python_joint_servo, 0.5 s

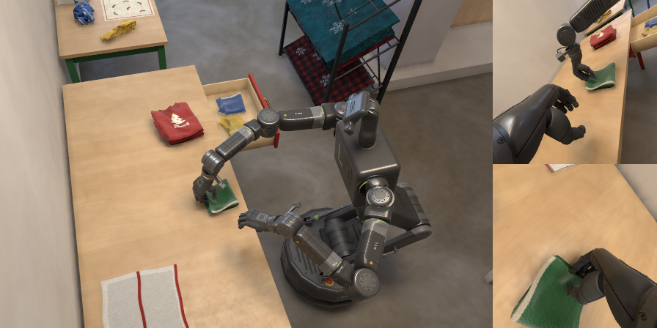R joints 100 4 -91 41 85 -76 23, 660 -34 817, -38 -10 -92, 89 24 -39, 21, tips 15 29 124, 21 65 125, 4 65 125, -13 65 122, -28 67 110. L joints 85 62 -63 115 82 -55 9, 527 183 922, 17 -17 -97, -71 66 -24, 39, tips 15 -20 124, 21 -74 125, 4 -74 125, -13 -75 122, -28 -77 109. Torso joints 172. Base. Camera 788 1008 2383, -16 -60 -78, -98 18 6
right.servo_j([1.753, 0.062, -1.592, 0.718, 1.490, -1.330, 0.408])
right.gripper.move(0.021)
right.move_thumb(0.015, 0.029, 0.124)
right.move_index(0.021, 0.065, 0.125)
right.move_middle(0.004, 0.065, 0.125)
right.move_ring(-0.013, 0.065, 0.122)
right.move_little(-0.028, 0.067, 0.110)
left.servo_j([1.485, 1.089, -1.091, 2.001, 1.434, -0.961, 0.157])
left.gripper.move(0.039)
left.move_thumb(0.015, -0.020, 0.124)
left.move_index(0.021, -0.074, 0.125)
left.move_middle(0.004, -0.074, 0.125)
left.move_ring(-0.013, -0.075, 0.122)
left.move_little(-0.028, -0.077, 0.109)
torso.move(0.172)
base.move(0.000, 0.000, 0.000)

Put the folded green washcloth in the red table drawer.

right.servo_j([1.773, 0.063, -1.629, 0.720, 1.518, -1.283, 0.411])
right.gripper.move(0.034)
right.move_thumb(0.015, 0.023, 0.124)
right.move_index(0.021, 0.071, 0.125)
right.move_middle(0.004, 0.071, 0.125)
right.move_ring(-0.013, 0.071, 0.122)
right.move_little(-0.028, 0.072, 0.110)
left.servo_j([1.486, 1.089, -1.091, 2.001, 1.434, -0.962, 0.158])
left.gripper.move(0.040)
